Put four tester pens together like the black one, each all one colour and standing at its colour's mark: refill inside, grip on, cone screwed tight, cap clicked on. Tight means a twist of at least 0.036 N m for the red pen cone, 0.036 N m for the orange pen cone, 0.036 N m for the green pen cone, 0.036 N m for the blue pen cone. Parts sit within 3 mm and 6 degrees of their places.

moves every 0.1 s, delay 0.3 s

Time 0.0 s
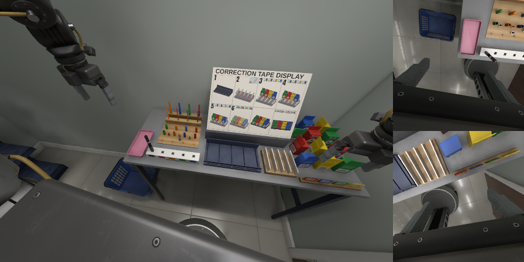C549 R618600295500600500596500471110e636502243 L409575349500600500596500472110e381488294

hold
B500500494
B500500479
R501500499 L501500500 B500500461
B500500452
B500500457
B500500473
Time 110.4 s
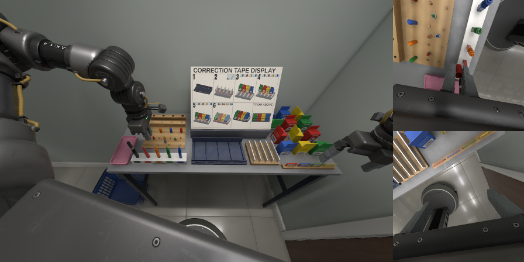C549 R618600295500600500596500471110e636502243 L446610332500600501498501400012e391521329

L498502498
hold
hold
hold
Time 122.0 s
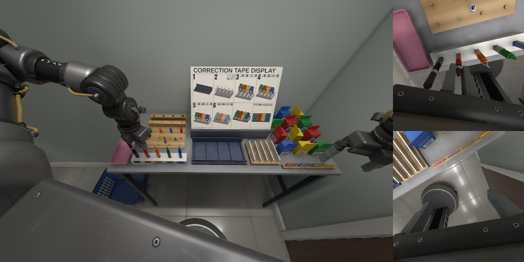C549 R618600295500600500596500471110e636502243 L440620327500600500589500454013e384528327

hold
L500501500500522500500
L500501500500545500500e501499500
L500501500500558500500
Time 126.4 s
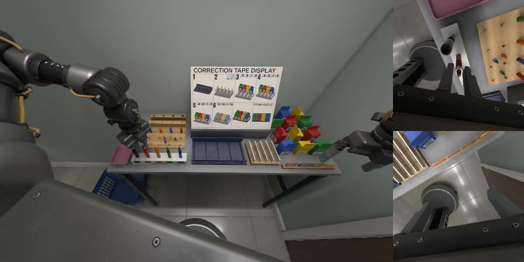C549 R618600295500600500596500471110e636502243 L440622327500600500545500589021e385529327

L500500500500440500500e500499500
L500499500500440500500
L500500500500440500500e500495499
L500500500500440500500
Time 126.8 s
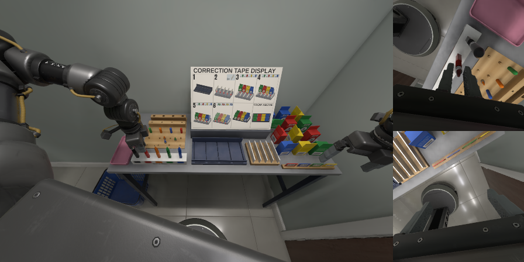C549 R618600295500600500596500471110e636502243 L440622327500600500465500594021e385529328

L500500500500439500500
L500499500500440500500
L500500499500440500500e501497500
L500500500500440500500
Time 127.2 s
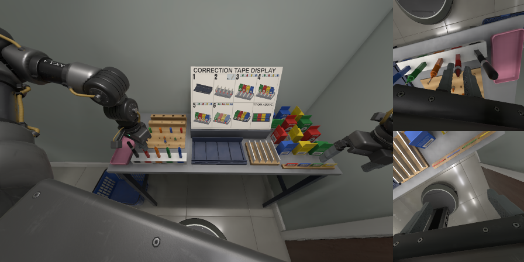C549 R618600295500600500596500471110e636502243 L440621328500600500407500537021e385528327

L500500500500440500500
L500500500500440500500e501497500
L500500500500439500500
L500499500500440500500
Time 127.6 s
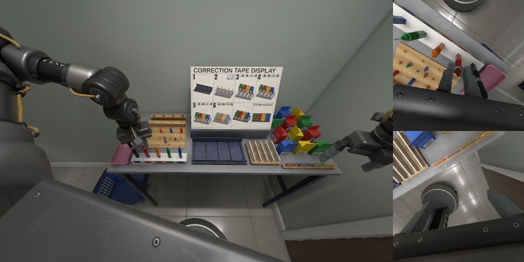C549 R618600295500600500596500471110e636502243 L441621327500600500410500457021e385527327

L500500500499440500500
L500500499499440500500e502498500
L500500500500440500500
L500499500500440500500
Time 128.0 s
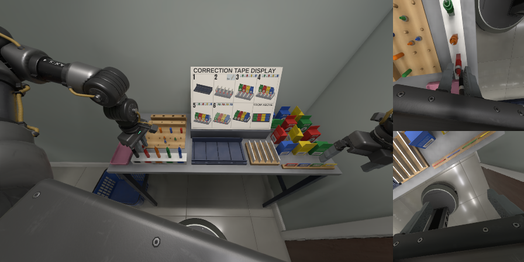C549 R618600295500600500596500471110e636502243 L441621327500600500470500405021e385527327

L500499500500439500500e501497499
L499500500500439500500
L500500500500444500500
L500500499500463500500
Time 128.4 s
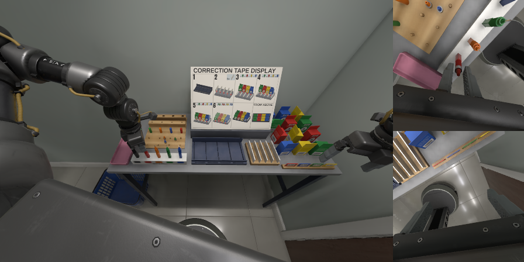C549 R618600295500600500596500471110e636502243 L440621327500600500550500414021e386526327

L500500500500484500500
L500500500
L500500500500500500479
hold
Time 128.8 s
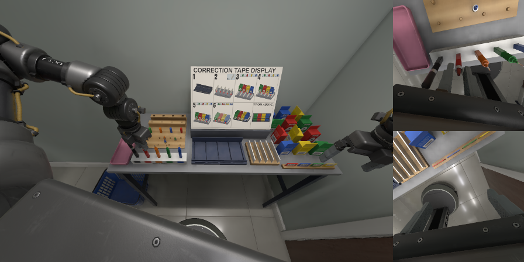C549 R618599295500600500596500471110e636502242 L440621327500600500592500460021e386525327

hold
hold
hold
hold
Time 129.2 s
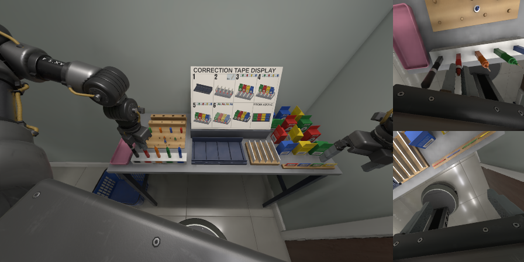C549 R618599295500600500596500471110e636502242 L440621327500600500592500461012e386525327

L500500500500523500500e500497500
L500500500500546500500
L500500500500559500500
L500500500500560500500e499502500
L500500500500560500500
